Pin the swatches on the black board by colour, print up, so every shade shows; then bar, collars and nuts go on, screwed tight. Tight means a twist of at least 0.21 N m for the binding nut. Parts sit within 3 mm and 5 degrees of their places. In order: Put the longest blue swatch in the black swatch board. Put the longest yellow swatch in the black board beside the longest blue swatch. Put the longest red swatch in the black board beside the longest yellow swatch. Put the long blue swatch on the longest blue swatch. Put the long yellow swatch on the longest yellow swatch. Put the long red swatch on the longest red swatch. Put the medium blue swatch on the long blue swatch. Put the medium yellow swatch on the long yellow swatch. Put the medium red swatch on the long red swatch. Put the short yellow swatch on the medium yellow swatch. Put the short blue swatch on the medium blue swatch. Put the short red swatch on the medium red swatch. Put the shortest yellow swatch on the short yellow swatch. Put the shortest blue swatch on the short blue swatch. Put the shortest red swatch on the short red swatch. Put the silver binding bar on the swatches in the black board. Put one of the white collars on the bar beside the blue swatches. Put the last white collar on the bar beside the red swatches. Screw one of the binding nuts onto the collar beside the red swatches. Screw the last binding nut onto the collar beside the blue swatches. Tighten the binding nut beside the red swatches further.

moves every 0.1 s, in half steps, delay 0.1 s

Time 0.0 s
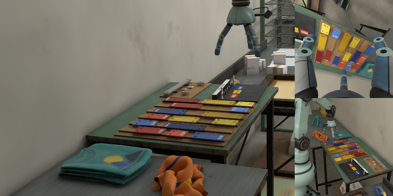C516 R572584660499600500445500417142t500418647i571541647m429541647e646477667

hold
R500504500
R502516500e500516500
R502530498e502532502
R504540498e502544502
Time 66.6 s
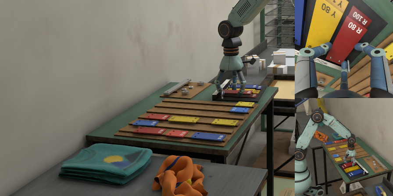C516 R574638724499600500462500408063t500458647i533520647m467520646e619524670

Ri499497499
Rt500505499m500496499
hold
Rt500503500i499498500m500498500
Rt500501500i500499500m501500500
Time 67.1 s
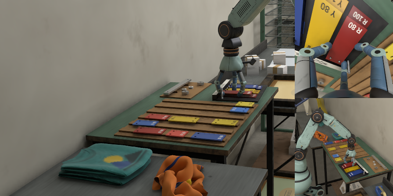C516 R574638724499600501462500408064t500458647i533520646m467520646e619525670

R500500498t500498500i502501500m499501500
Rt500496500i504502500m497502500
R500500500t500495500i507504500m493503500
Rt500495499i506503500
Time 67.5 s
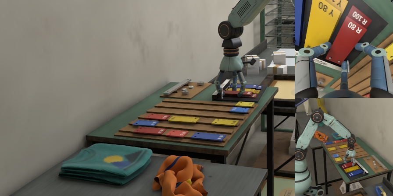C516 R574638724499600501462500408067t500455647i535521646m466521646e619525670

hold
Rt500495500
Rm497500501
R500498500t500495501
R502494500t500494501m497500501
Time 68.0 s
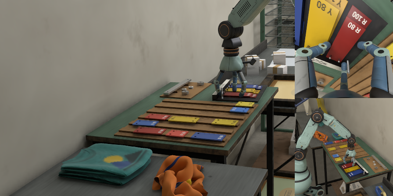C516 R574638724499600500462500408076t500454646i540524646m461523646e619525670

R502490502m497500500
R500480500t500501500m499500500
R500462498t500504500
R498448492500502498500m501500500
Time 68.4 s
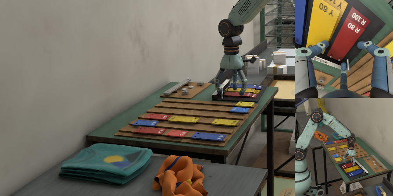C516 R574636724499600501462500408081t500449647i540524646m459523647e620524668

R491448475
R481460449t500501500
R471476420
R462490396500502500500
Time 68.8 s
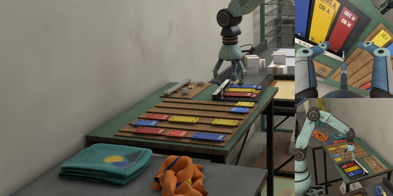C516 R572625718500600501461501408078t500452647i540524646m459523647e624520662

R457498384
R457500380498502500500
R457500378498502500500
R457502378498502500500
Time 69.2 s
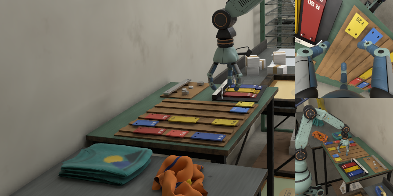C516 R563624694500600501460501409078t500453647i540524646m459523647e628518655

R457502380498502500500
R457502378498502500500
R457500376
R457500380496502500500
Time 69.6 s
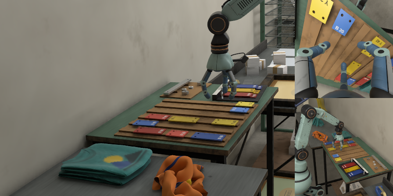C516 R554624667500600502458502409078t500453647i540524646m459523647e627518652

R455502380496504500500
R455502378
R457502378498502500500
R457504378
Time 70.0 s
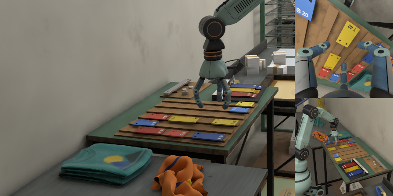C516 R544624640501600501456501410078t500453647i540524646m459523647e620520648

R457510382498502502500
R462520394
R469532420
R479536447498502500500
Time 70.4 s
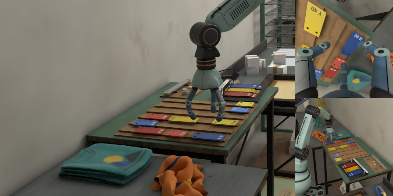C516 R536626615500600501455501411078t500453647i540524646m459523647e608525640

R491532475
R498524492
R500512500
hold
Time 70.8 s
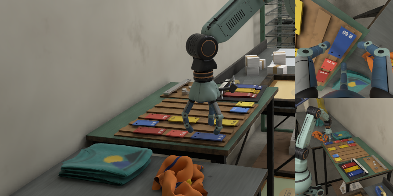C516 R533632608501600501454501411078t500453647i540524646m459523647e603528636

hold
hold
hold
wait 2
R500508500498498500500
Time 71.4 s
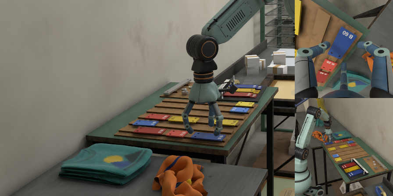C516 R533633608500600500454501411078t500453647i540524646m459523647e603528636

R502518500496498502500
R502524500
R502526500
R502524500
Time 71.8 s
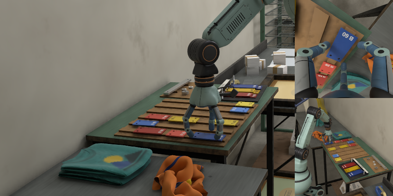C516 R533637608499600499455499411078t500453647i540524646m459523647e602529637

R500518500
hold
R500502500
hold
hold
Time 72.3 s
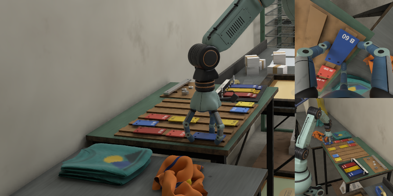C516 R533640608499600499455498411078t500453647i540524646m459523647e601530636

Rt500505500i496497501m504498500
hold
Rt500505500i496497500
Rt500504500i497498500m504498500
Rt500504499i495497499m504498499
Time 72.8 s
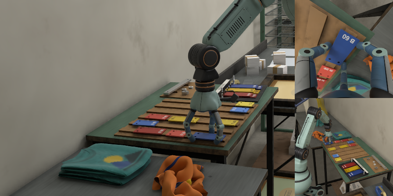C516 R533640608499600499455499411071t500456647i538522647m462522647e601530636

Rt500505499i494496499m506496499
Rt500506499i494496499m506496499
R500498500
R500492500i497497499m503497499
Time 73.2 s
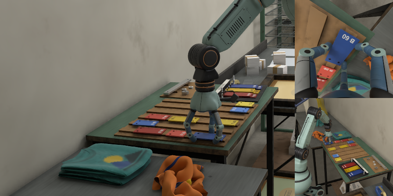C516 R533640608499600499455499411065t500458647i533520646m466521646e601530636

R500478500
R500460500i498496499m501496500
R500448506
R505444518
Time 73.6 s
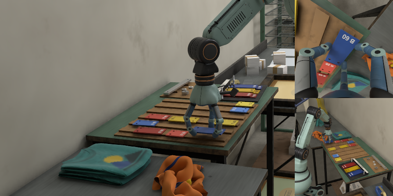C516 R533634608499600499455499411064t500458647i533520646m466520646e603528637

R514450539
R526464569500498500500i499495500
R535482592
R540492606
